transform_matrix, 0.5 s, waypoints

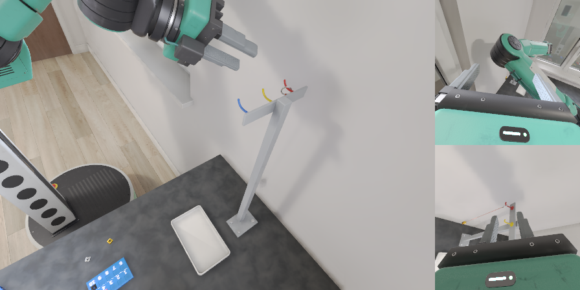R 388 -693 564, 76 -48 -44, 7 -61 79, 38. L 360 -120 765, 29 -93 -22, -96 -29 -5, 110. Camera 93 -923 756, 49 43 -76, 72 -69 8
right matrix: 0.650 0.070 0.757 0.388 0.626 -0.613 -0.481 -0.693 0.431 0.787 -0.442 0.564; gripper: 0.038
left matrix: 0.022 -0.955 0.294 0.360 -0.224 -0.292 -0.930 -0.120 0.974 -0.046 -0.221 0.765; gripper: 0.110

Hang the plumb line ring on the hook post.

right matrix: 0.649 0.070 0.757 0.383 0.627 -0.614 -0.480 -0.690 0.431 0.787 -0.442 0.567
left matrix: 0.021 -0.955 0.295 0.360 -0.224 -0.292 -0.930 -0.120 0.974 -0.046 -0.220 0.765
